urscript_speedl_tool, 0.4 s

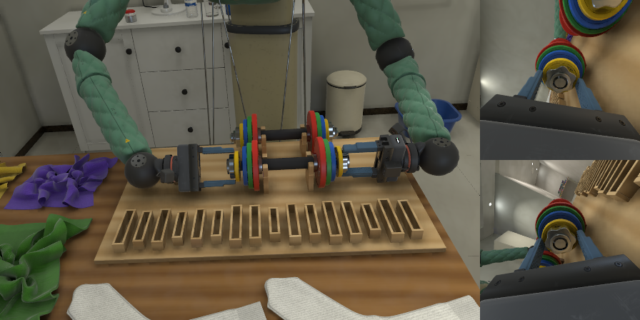R -62 537 820, 100 0 -2, -1 80 -59, 64. L 212 538 814, -100 0 2, 0 98 19, 64. Camera 613, -4 54 84, 100 7 0

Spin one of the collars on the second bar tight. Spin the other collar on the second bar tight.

speedl(in_tool([0.000, 0.001, 0.000, 0.01, 0.00, -2.01]), a=5) # right
rq_move(107) # right
speedl(in_tool([0.003, -0.001, 0.000, 0.01, 0.01, -2.08]), a=5) # left
rq_move(106) # left
